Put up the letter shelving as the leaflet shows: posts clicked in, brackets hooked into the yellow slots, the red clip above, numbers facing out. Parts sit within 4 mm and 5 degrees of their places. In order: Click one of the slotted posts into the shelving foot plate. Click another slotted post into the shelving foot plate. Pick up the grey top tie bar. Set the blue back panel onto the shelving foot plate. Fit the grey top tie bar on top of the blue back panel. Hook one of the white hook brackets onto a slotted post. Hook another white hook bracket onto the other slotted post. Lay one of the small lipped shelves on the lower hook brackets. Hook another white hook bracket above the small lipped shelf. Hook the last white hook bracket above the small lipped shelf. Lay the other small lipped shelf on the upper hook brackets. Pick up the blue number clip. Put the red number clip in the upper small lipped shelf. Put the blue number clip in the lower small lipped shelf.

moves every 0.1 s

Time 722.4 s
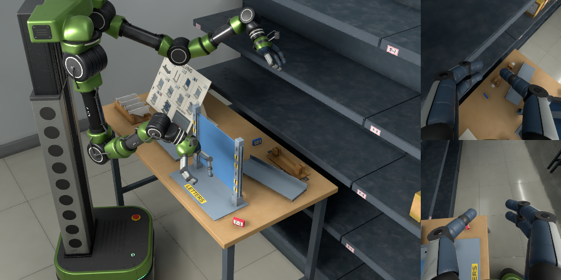C535 R491784603542565436417499445049t500466645i512533646m488533647e391797665 L572742737566574488472509404029t500524645i512478646m488478646e464741769

hold
hold
hold
hold
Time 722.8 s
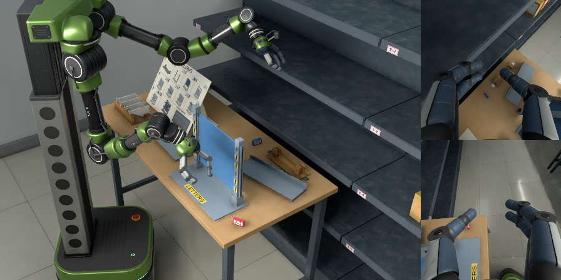C535 R490784603542565436417500445049t500466645i512533646m488533647e391797665 L572742737566574488472509404029t500524645i512478646m488478646e464741769

hold
Rt500507500i500493500m500492500 L494505497500502500500
Rt500512500i500488500m500488500 L489512494499505499500t500493498i500505499m500505499
Rt500512500i500488500m500488500 L483521488499509499500t500498500i500502500m500503500
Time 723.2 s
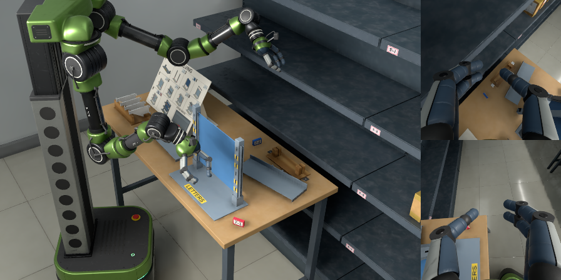C535 R490784603542565436417500445037t500472645i512527646m488527647e391797665 L571743736566574487470509405027t500523645i512479646m488479646e464742769

Rt500504499i500497499m500497499 L477528484499512498500t500494499i500505499m500505499
Rt500513496i500490498m500490497 L471536480498515498500t500485494i500512496m500512496
Rt500503499i500498499m500497499 L467543477498517498500t500499500i500501500m500501500
Rt500511497i500491498m500491498 L464547474498519498500t500494498i500506499m500506499
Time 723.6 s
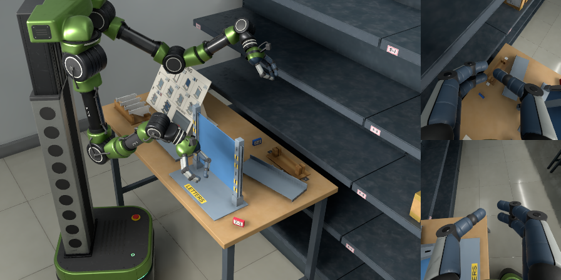C535 R490784603542565436417500445016t500484643i512518645m488517645e391797665 L563754730565572476457509410007t500512642i512487644m488487644e458753769

Rt500495502i500502501m500502501 L462548473498519497500t500508504i500494503m500494503
Ri500502502m500503502 L461548473497520497500t500506503m500495502
L461548474497519497500
Rm500502501 L461548474497520497500
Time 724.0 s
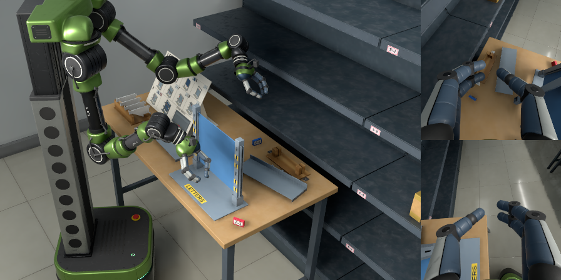C535 R490784603542565436417500445022t500480645i512519647m488519647e391797665 L551770721560569461439508421019t500519645i512482647m488482647e450764768

L460548473497519498500
L460548473497519498500m500499500
L460548474497519497500
L459547474497519497500
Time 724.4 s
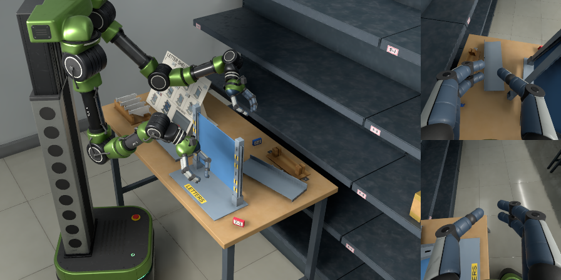C535 R490784603542565436417500445023t500479645i512519647m488519647e391797665 L538785712552566447424508436021t500520646i512481647m488481647e441773768

L459547474498519497500
L459547474498519497500
L459547475498519497500
L461544476497518497500
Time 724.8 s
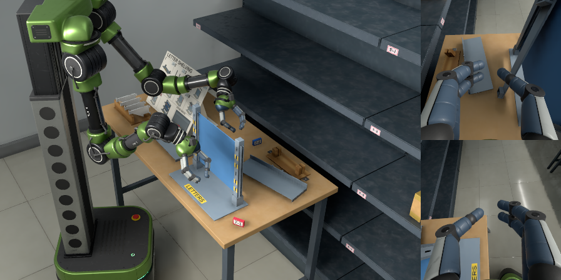C535 R490784603542565436417500445023t500479645i512519647m488519647e392797665 L525801703542563435412510453021t500520646i512481647m488481647e434779766

L464540477497516498500
L469535480498514498500
L474530482498511498500
L483525484499508499500
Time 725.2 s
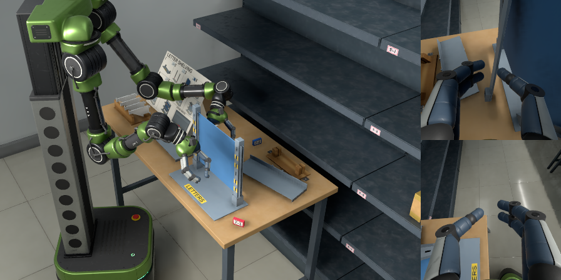C535 R490784603542565436417500445023t500479645i512519647m488519647e392797665 L514813696532560427406511467021t500520646i512481647m488481647e429782765

L491520486499505499500
L497511490
L499505495500502500500
L499501499500501500500
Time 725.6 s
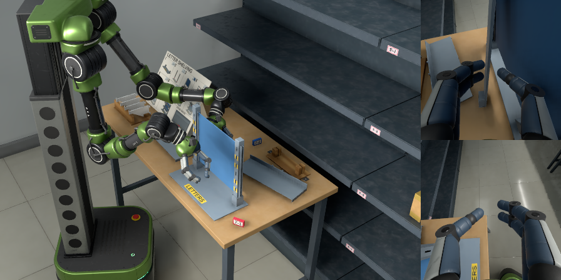C535 R490784603542565436417500445023t500479645i512519647m488519647e392797665 L512818692530560425405512471021t500520646i512481647m488481647e430781763

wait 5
L500500501
hold
hold
hold
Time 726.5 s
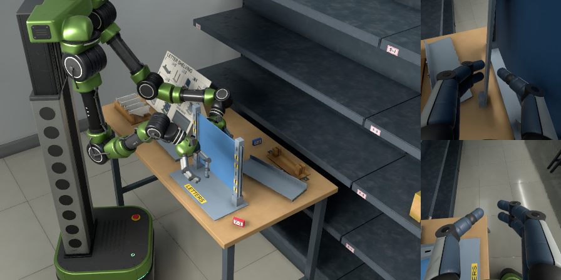C535 R490784603542565436417500445023t500479645i512519647m488519647e392797665 L512818692529560425405511472021t500520646i512481647m488481647e430781763

L502504495
L506509490500499500500
L509512485
L510513484
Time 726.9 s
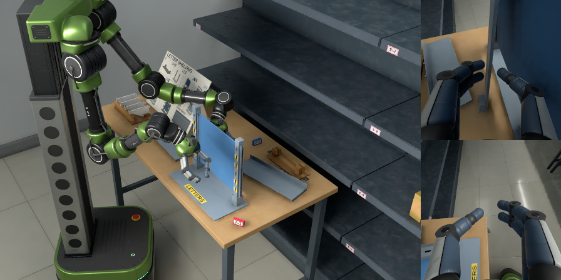C535 R490784603542565436417500445023t500479645i512519647m488519647e392797665 L515821689529560425405511472021t500520646i512481647m488481647e432779762

L508511486
L506508490
L503504495
L501501498
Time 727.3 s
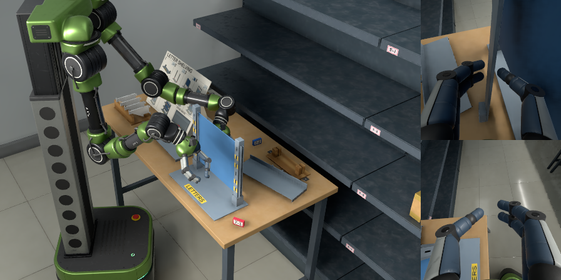C535 R491784603542565436417500445023t500479645i512519647m488519647e392797665 L517824685530560425405511471021t500520646i512481647m488481647e436776759

hold
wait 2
Lt500495500i500505500m500505500
hold
Lt500495500i500506500m500505500
